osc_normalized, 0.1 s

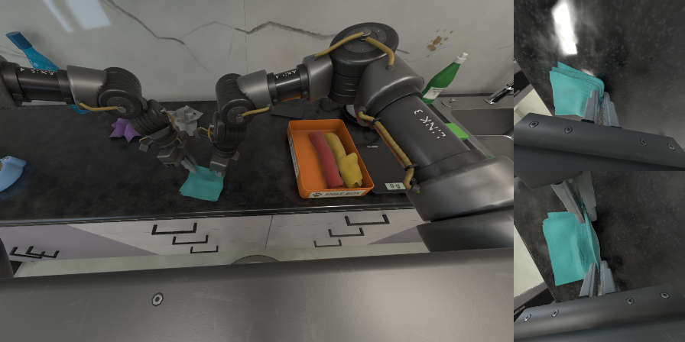R 453 106 32, 2 28 -96, 97 -23 -5, 7. L 474 197 33, -11 -28 -95, 97 -24 -4, 8. Base. Head -3 56. Camera 122 -3 522, 56 -3 -83, -5 -100 0

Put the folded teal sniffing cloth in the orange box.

[-0.006, -0.003, 0.055, 0.000, -0.013, 0.014, 0.96, -0.003, -0.001, 0.048, 0.000, 0.000, 0.000, 0.95, 0.000, 0.000, 0.000, 0.000, 0.000]
